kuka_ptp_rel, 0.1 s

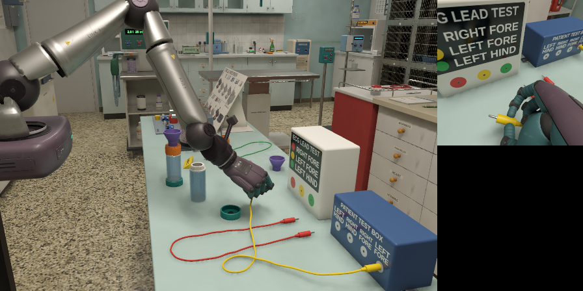R joints -20 61 -30 103 -26 -27 98, 638 -8 54, 32 42 -85, 73 -68 -7, 1, tips 17 34 106, 21 56 108, 7 45 63, -10 42 56, -22 41 51. Torso joints 762. Base. Camera 346 -882 486, 20 93 -31, 98 -20 0

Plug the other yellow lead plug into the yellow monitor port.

PTP_REL {A1 -4.05, A2 2.67, A3 -3.46, A4 -2.80, A5 5.92, A6 6.88, A7 5.06}
GRIP(0.0)
SET_ring({ring_x 0.7, ring_y 1.2, ring_z -1.3})
